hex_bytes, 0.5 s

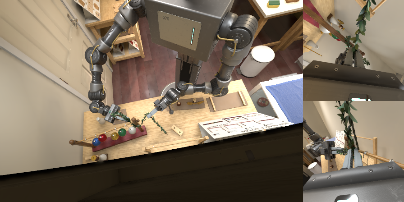R -266 815 223, 92 8 -39, -39 3 -92, 7. L -136 857 250, -76 -1 -65, 30 -89 -34, 7. Base. Camera 1104, -13 92 38, 99 14 0

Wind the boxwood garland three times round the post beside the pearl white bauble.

800800800800800800F6077178F7F38A07033C3F27800800800
